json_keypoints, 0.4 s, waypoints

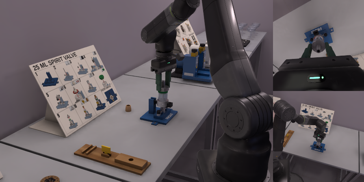R 267 -449 141, 0 0 -100, 68 73 0, 46. Base. Camera 350 811 578, 2 -94 -34, -100 -2 0
{"arm": {"points": [267.3, -448.6, 260.9, 244.9, -473.1, 141.0, 289.6, -425.0, 140.8]}, "base": [0.0, 0.0, 0.000]}

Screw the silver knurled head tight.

{"arm": {"points": [267.5, -448.7, 260.2, 241.0, -477.4, 140.3, 293.8, -420.5, 140.2]}, "base": [-0.2, 0.1, 0.000]}
